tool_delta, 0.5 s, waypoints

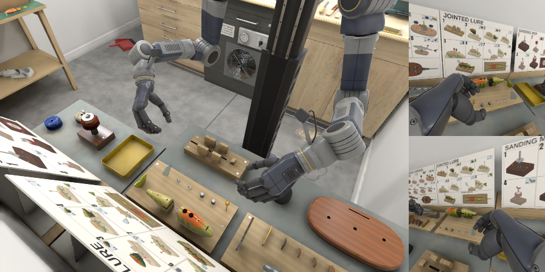R -120 549 534, 62 67 -42, -56 0 -83, 35, tips 15 22 124, 21 71 125, 4 73 125, -12 73 122, -27 75 109. L 114 538 344, -61 69 40, 55 0 84, 41, tips 15 -19 124, 21 -74 125, 4 -76 125, -12 -75 122, -27 -77 109. Base. Camera 1569, 1 75 66, 100 -2 0

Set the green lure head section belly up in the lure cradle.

R500500500500500500501t500498500i500501500m500500500r500500500l500500500 L500498508499503501498t500499500i500500500m500501500r500500500l500500500 B500500500
